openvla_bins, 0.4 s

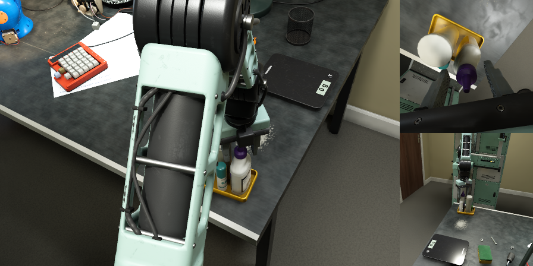R 91 43 911, 8 63 78, 97 -22 8, 55. Camera 885, -8 -63 -78

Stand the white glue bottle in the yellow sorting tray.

127 115 108 128 128 128 220
